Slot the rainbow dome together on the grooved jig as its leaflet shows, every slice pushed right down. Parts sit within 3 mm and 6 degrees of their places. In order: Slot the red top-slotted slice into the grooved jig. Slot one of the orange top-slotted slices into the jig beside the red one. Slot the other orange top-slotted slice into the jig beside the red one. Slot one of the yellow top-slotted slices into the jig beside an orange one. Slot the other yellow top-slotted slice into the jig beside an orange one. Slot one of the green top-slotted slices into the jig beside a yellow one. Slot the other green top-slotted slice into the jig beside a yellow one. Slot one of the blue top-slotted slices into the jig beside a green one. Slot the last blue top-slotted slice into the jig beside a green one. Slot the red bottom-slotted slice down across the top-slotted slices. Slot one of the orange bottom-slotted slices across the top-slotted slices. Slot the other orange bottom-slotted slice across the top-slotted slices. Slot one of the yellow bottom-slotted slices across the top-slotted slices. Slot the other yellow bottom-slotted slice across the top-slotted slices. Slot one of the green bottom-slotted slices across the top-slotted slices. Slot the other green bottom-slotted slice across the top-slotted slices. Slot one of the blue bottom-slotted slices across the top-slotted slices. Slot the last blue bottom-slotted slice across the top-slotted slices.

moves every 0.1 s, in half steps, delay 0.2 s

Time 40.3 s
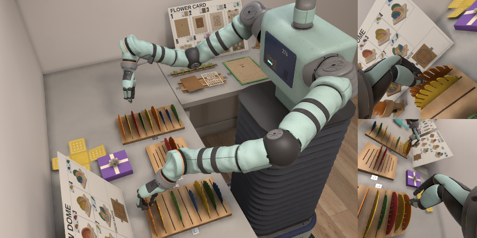C541 R444699514500600500477500403005t512526604i513552605m505537562e507685564 L465721407494600498595507532001t513467605i518453606m504453606e554647394

L501456501t501491496i499505497m500501498e500470497
L503432503t501489495i499505497
L504412510t501490496m500502498
L506398522t501491497i500506498m500503499
L510410550500498497500
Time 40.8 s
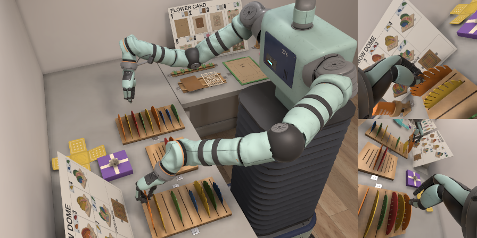C541 R444699514500600500477500403005t512526604i513552605m505537562e507685564 L465710407494600498594507532000t512465604i517455605m504454605e555640393

L516444587
L519472612500500497500e468476533
L519488619e460482543
L521496620502500496500e457492548
L521496620e455494555
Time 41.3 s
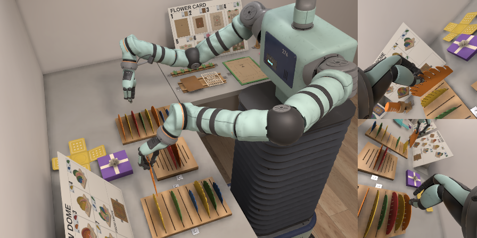C541 R444699514500600500477500403005t512526604i513552605m505537562e507685564 L468694428495600498594506533000t512465604i518455605m504454605e553629395

L522498619500500497500e455498561
L524500618500500497500e456498568
L521518602e459512568
L514546576501500499500e468530555
L510564545
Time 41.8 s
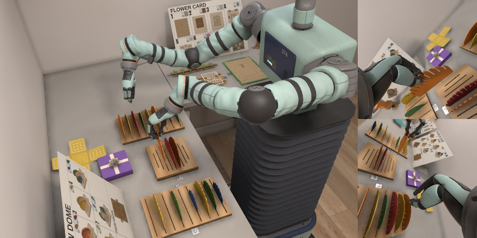C541 R444699514500600500477500403005t512526604i513552605m505537562e507685564 L473695461497600498594503533000t512465604i518455605m504454605e541627411

L507562517
L504550502
L504534499
L504518499
L504506499
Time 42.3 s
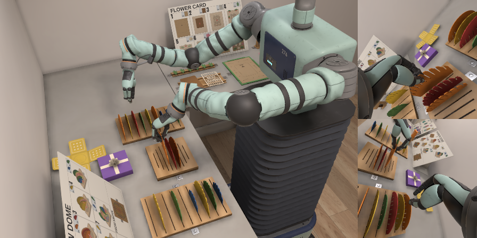C541 R444699514500600500477500403005t512526604i513552605m505537562e507685564 L475711470498600499594502533000t512465604i518455605m504454605e536636420

hold
hold
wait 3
L503496497
hold
hold
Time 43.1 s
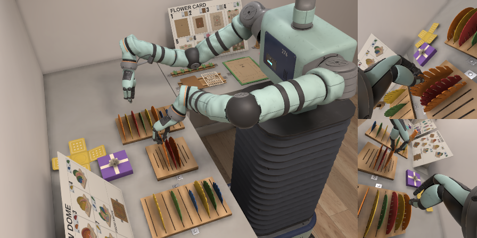C541 R444699514500600500477500403005t512526604i513552605m505537562e507685564 L475712470498600499594502533000t512465604i518455605m504454605e535638420

L503500500497498497500
L503506500495496494500
L503510503495494491500
L503510503495494491500
L503510503t502491497m500504498
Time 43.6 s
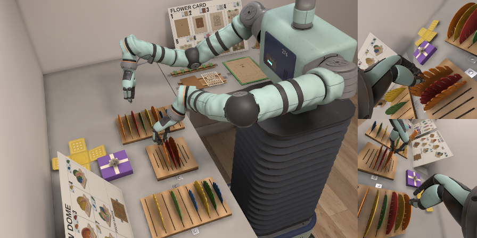C541 R444699514500600500477500403005t512526604i513552605m505537562e507685564 L475714470502600497594500535000t512465604i518455605m504454605e535639422

L503510500499498499500
L504506499
hold
hold
L503496500500502500500
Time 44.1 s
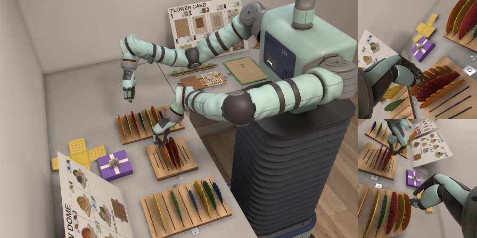C541 R444699514500600500477500403005t512526604i513552605m505537562e507685564 L475717470505600495593497537000t513465605i518455605m503454605e534640425

L503496500501504499500
L501498499503504500500
L501498499503502500500
L503496500501502499500
hold
hold
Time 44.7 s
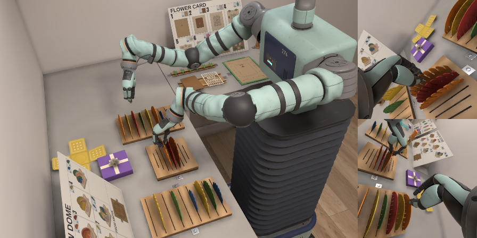C541 R444699514500600500477500403005t512526604i513552605m505537562e507685564 L475717470506600496594496535000t513465605i518455605m503454605e534641424

hold
L504500499
L504504499501500501500
L504504499
L504504499
L504504502502500496500
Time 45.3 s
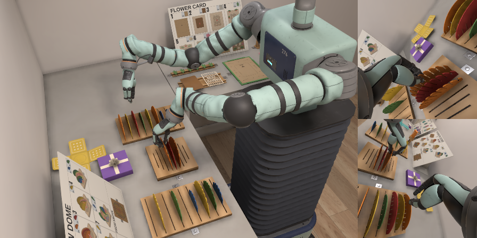C541 R444699514500600500477500403005t512526604i513552605m505537562e507685564 L475718471506600496594496534000t513465605i518455605m503454605e534641424

L504502504503500495500
L507502502506500492500
L507504499509500486500
L507506496509498486500
L506506495506498492500
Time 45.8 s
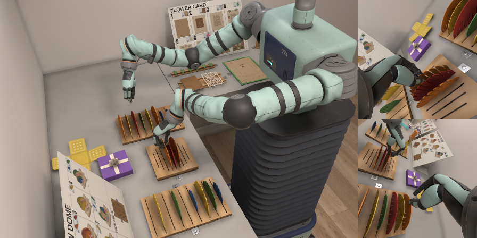C541 R444699514500600500477500403005t512526604i513552605m505537562e507685564 L476719471510599499593491534000t513465605i518455605m503454605e534642424

L504504496504500496500
hold
L503496500
L503498500499500501500
L501498499
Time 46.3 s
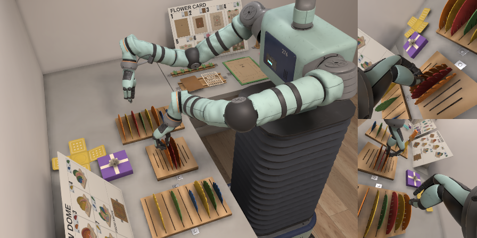C541 R444699514500600500477500403005t512526604i513552605m505537562e507685564 L477721471517598505592482534000t513466605i518455605m503455605e535644422

hold
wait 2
Lt501491497m500502499
L503496500t501496499i499503499m500501499
Lt500501500i500499500m500499500
L503494500
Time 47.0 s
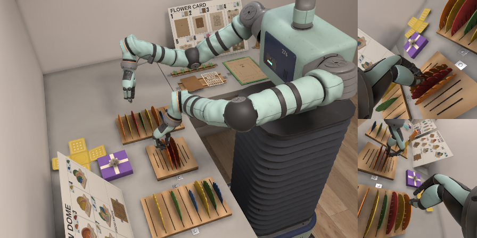C541 R444699514500600500477500403005t512526604i513552605m505537562e507685564 L477721471517599504592483534000t513466605i518455605m503455605e535644423

L501494499t500501500i500498500m500498500
L500488497t500502500i500498500m500498500
L499478499t500503500i500497500m500496500
L497470497t500506500i500495500m500495500
L501464492499500501500
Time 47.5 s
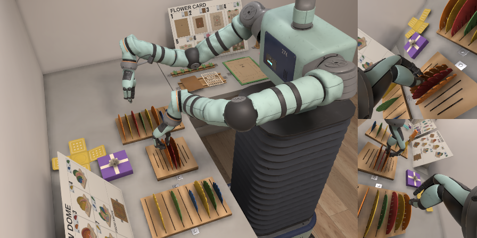C541 R444699514500600500477500403005t512526604i513552605m505537562e507685564 L477719471517599504592483534002t513468605i518453605m503452605e535643422

L515462471498500504500
L535468445498500507500
L552480422498502510500
L564490406496502511500
L570496401495500512500
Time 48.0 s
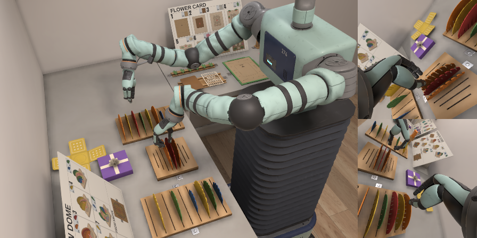C541 R444699515500600500477500403005t512526604i513552605m505537562e507685564 L479711464513599503593486534013t512474605i518448605m503448605e538637415

L570496401495500512500
L568496402496502511500e586490416
L567500404496502511500e589494429
L561510415496502511500e586500440
L551524431498500510500
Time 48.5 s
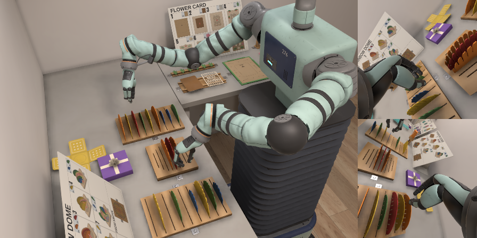C541 R444699514500600500477500403005t512526604i513552605m505537562e507685564 L497710438501600499594500533013t512474605i518448605m503448605e558633390

L534540457
L516546478499500501500
L506540492
L503526500
L503512503
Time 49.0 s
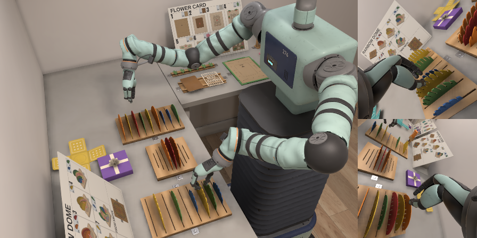C541 R444699514500600500476500403005t512526604i513552605m505537562e507685564 L508718422494600497594507532013t512474605i518448605m503447605e574638380

hold
hold
hold
hold
hold
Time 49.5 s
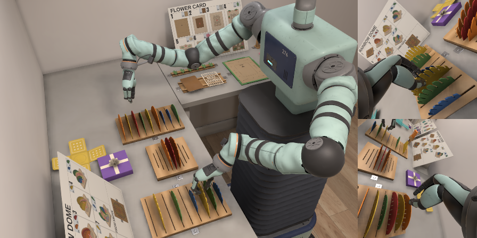C541 R444699514500600500477500403005t512526604i513552605m505537562e507685564 L508722421494600497594507532013t512474605i518448605m503447605e573641380

L500496503
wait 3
Lt500493500i500505500m500504501
hold
Lt500493499i500506500m500505500
Lt500494500i500506500m500506500
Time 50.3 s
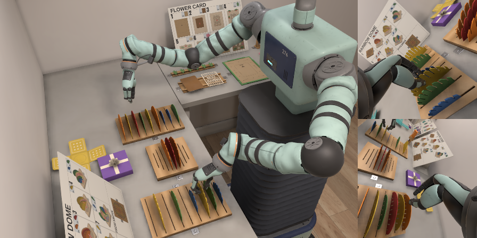C541 R444699514500600500477500403005t512526604i513552605m505537562e507685564 L508722422494600497594507532008t512471605i518450606m503449606e573641381

L501490501t500495500i500505500m500506500
L501476501t500498499i500503499m500502499
L501452501t501494497i499505498
L501426501t501490495i499506497m500501498e510450496
L498408513t502489496i499503498e506436500
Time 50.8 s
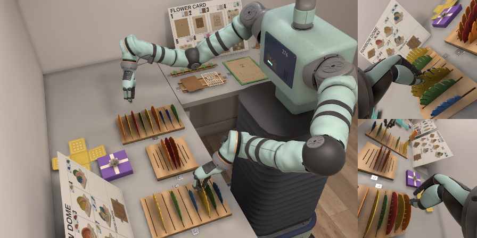C541 R444699514500600500477500403005t512526604i513552605m505537562e507685564 L508719422494600497594507532000t512467605i518456606m503455606e574639380

L494396532499500501500t502490497i500502499
L483412563500500503500m501503499
L474452598498500504500
L467482617498500504500
L465492624498500504500e393504584
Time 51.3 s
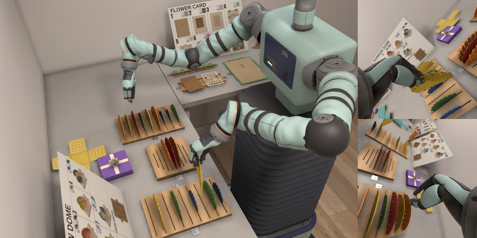C541 R444698514500600500477500403005t512526604i513552605m505537562e507685564 L505696432491600497594509532000t512467605i518458605m503454605e572625382

L467496623498500507500e400504596
L470498623498500507500e413510601
L475516610500502506500e429524600
L479542588500502506500
L487560554
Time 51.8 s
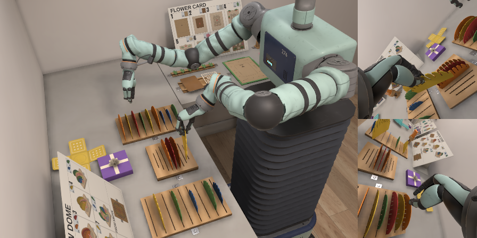C541 R444699514500600500476500403005t512526604i513552605m505537562e507685564 L495696466487599495594514532000t512467605i518458605m504454605e544627406

L496564520
L501556501
L503540497t503489497i500501499
L503522497
hold
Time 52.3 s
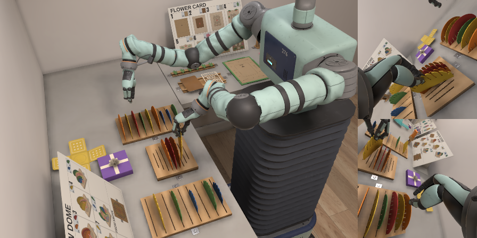C541 R444699514500600500476500403005t512526604i513552605m505537562e507685564 L492712476486599495594515532000t512467605i518458605m504454605e536639420

hold
hold
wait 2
L503498497
L504498496
hold
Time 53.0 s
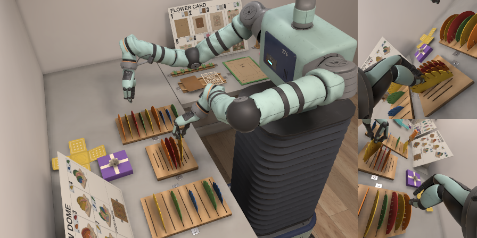C541 R444699514500600500477500403005t512526604i513552605m505537562e507685564 L492714476485599495594516532000t512467605i518458605m504454605e536641420

hold
hold
L501498499500494503500
L500500500501490504500
L500502500501484504500
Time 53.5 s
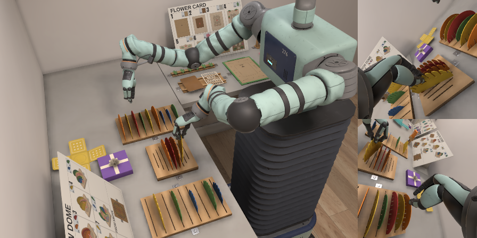C541 R444699514500600500477500403005t512526604i513552605m505537562e507685564 L492714475485599495593516532000t512466605i518458606m504454605e536642419

L500504500501480504500
L500504500501482504500
L501504499501484504500t503489496i499502499
L501506499500490503500
L501508499500494503500e496504511
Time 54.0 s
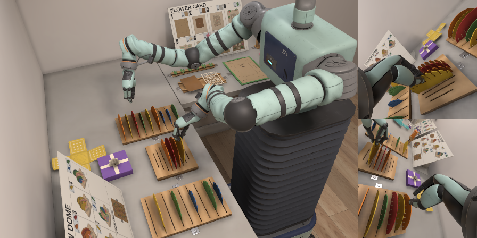C541 R444699514500600500477500403005t512526604i513552605m505537562e507685564 L491715475482598493586519547000t512466605i518457606m504454605e535644423

L501506499
L503500500
hold
hold
L504498499500502500500
L503498500501504499500
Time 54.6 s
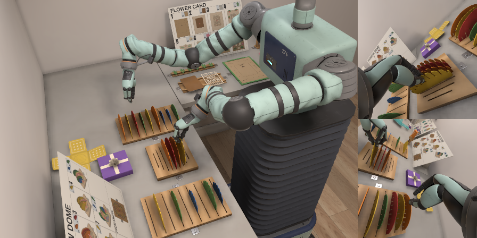C541 R444699514500600500477500403005t512526604i513552605m505537562e507685564 L491717475481598493584520550000t512466605i517457606m504454605e534645426

L503498500501504499500
L503496497500504500500
L503496497
hold
hold
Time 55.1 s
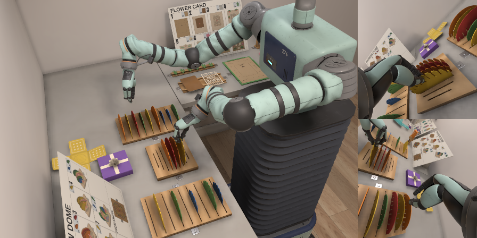C541 R444699514500600500477500403005t512526604i513552605m505537562e507685564 L491717475481598494586519548000t512466605i517457606m504454605e534645424

L503500500
L503502500500502500500
L501504499499502501500
L501506499
L500504500
L497502503500500503500
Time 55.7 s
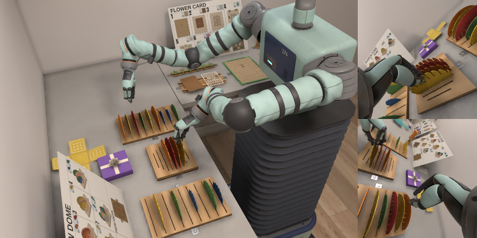C541 R444699514500600500477500403005t512526604i513552605m505537562e507685564 L491718475481598493586520547000t512466605i517457606m504454605e534646425

L496502501500500506500
L497504497501502507500e503518495
L500506494502502509500
L500506494502500509500e509526489
L502506496501500507500
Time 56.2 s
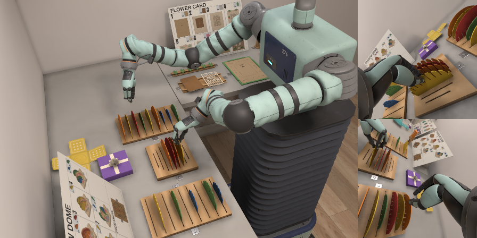C541 R444699515500600500477500403005t512526604i513552605m505537562e507685564 L489720476478597493586523546000t512466605i517457606m504454605e535649425

Le506516495
L501502499
hold
hold
L500500497t502493497i500502499m500501499e503510495
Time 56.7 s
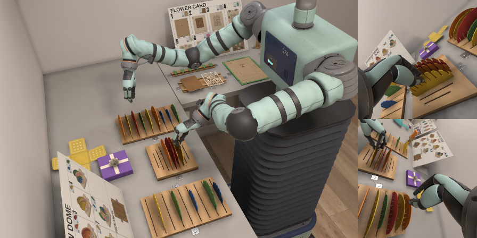C541 R444699515500600500477500403005t512526604i513552605m505537562e507685564 L489721475473596494585527546000t512466605i517456606m504454605e536653423

Lt501498500i500501500m500501500e505516493
L501498499t500501500i500499500m500499500e506516495
L501496499t500501500i500498501m500498500e507516493
L504490499t500501500i500497501m500497500e506512492
L507480502t500501500i500496501m500496501e506510489
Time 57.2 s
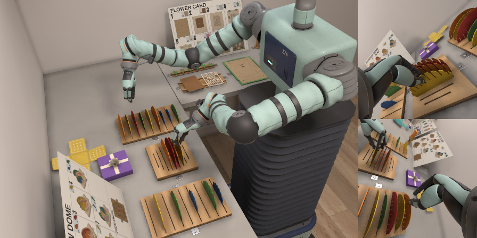C541 R444699514500600500477500403005t512526604i513552605m505537562e507685564 L489721475473596494585527546000t512468605i517456606m504454605e537655422

L507470502t500505499i499492500m500492500e508510488
L507464496i500490500m500493500
L503460479500502497500t501504500i500493500m500497500
L493460456i501498499m500501500
L481472424500504494500
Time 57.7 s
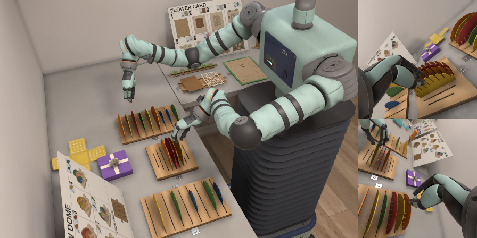C541 R444699514500600500477500403005t512526604i513552605m505537562e507685564 L490716475473596494585527546011t512472604i517449607m504447605e539657419

L472488399501508492500i500502499
L470494388501508489500e544462426
L470496388501506489500e545462436
L469496389501508489500e544468448
L469494389501508489500e541472456
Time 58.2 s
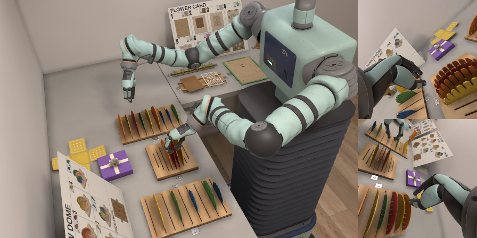C541 R444699514500600500477500403005t512526604i513552605m505537562e507685564 L484710453480598496589520542013t513474605i518448605m504448605e547647401

L470494390499508490500e536480465
L470496393501508492500e530484474
L473508406501506492500e516494485
L479524422499506493500e504508496
L488538450
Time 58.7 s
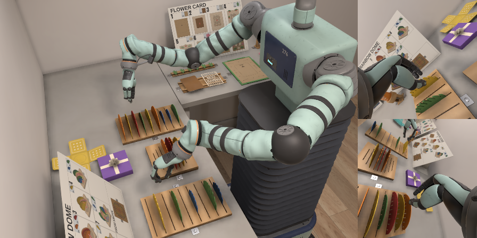C541 R444699514500600500477500403005t512526604i513552605m505537562e507685564 L476710422490599497593510535013t513474605i517448605m504448605e558640390

L494544478501500499500
L500538494500500500500
L503524500
L504510502
L503502503500500500500
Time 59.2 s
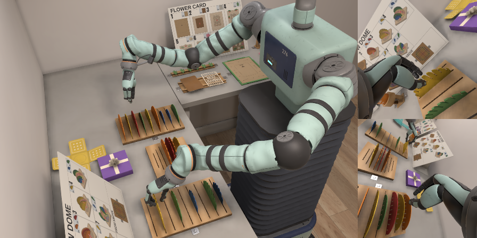C541 R444699514500600500477500403005t512526604i513552605m505537562e507685564 L472720409494600498594506532013t513474605i517448605m504448605e559645390

hold
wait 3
L503496503
hold
hold
hold
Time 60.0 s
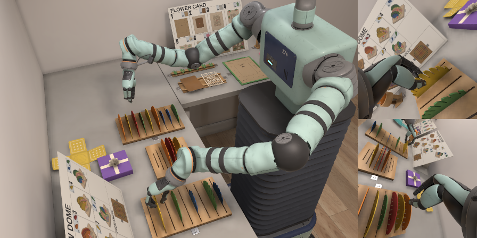C541 R444699514500600500477500403005t512526604i513552605m505537562e507685564 L472722410494600497594507532013t513474605i517448605m504448605e559646390

Lt500493500i500505500m500505500
hold
Lt500493500i500506500m500505500
Lt500493499i500506500m500505500
L501488501i500506500m500505500
L501474501t500497499i500503499m500500499
L504450502t500493497i500505497m500501498
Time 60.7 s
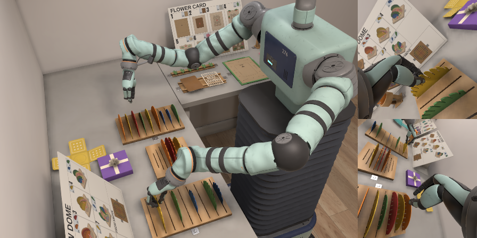C541 R444699514500600500477500403005t512526604i513552605m505537562e507685564 L472722410494600497594507532000t513467605i517454606m504454605e559646390

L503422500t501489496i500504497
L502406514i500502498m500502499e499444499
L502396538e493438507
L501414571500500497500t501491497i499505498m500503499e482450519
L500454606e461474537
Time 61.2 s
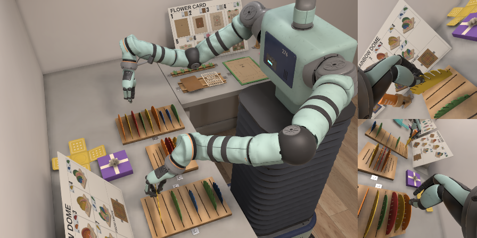C541 R444699514500600500477500403005t512526604i513552605m505537562e507685564 L472706411494600497594507532000t512466604i518456605m504454605e560637389

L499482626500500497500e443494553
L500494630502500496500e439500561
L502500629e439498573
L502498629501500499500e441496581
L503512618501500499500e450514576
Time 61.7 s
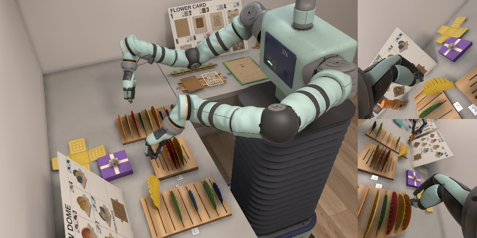C541 R444699514500600500477500403005t512526604i513552605m505537562e507685564 L472695439496600498595504532000t512462604i517456605m504455604e549630399

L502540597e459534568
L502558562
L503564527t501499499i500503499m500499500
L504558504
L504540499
